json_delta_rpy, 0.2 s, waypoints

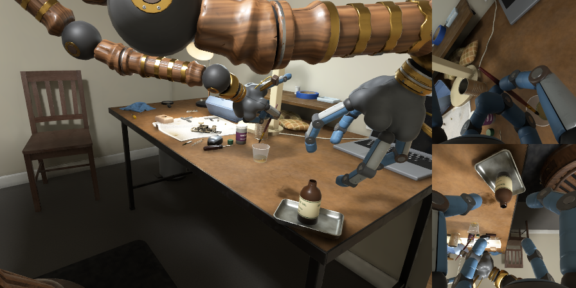R 709 -525 187, -1 51 -86, -72 59 36, 100, tips 0 -60 179, 60 0 179, 0 60 179, -60 0 179. L 914 -139 161, 87 0 -50, 0 -100 0, 0, tips 0 4 166, 145 0 158, 0 -15 165, 26 0 113. Camera 197 -811 398, 54 77 -34, 82 -57 2

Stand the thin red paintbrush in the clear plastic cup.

{"right": {"position": {"x": -0.1, "y": 0.0, "z": 0.0}, "thumb": {"thumb_x": 0.0, "thumb_y": -0.7, "thumb_z": 0.7}, "index": {"index_x": -0.2, "index_y": 0.4, "index_z": -0.1}, "middle": {"middle_x": 0.0, "middle_y": 0.1, "middle_z": -0.1}, "ring": {"ring_x": -0.1, "ring_y": 0.0, "ring_z": -0.1}}, "left": {"position": {"x": -0.1, "y": -0.2, "z": 0.0}, "thumb": {"thumb_x": 0.0, "thumb_y": -2.4, "thumb_z": -2.0}, "index": {"index_x": 0.8, "index_y": 0.0, "index_z": -0.5}, "middle": {"middle_x": 0.0, "middle_y": 5.9, "middle_z": -4.1}, "ring": {"ring_x": -0.1, "ring_y": 0.0, "ring_z": 0.0}}}
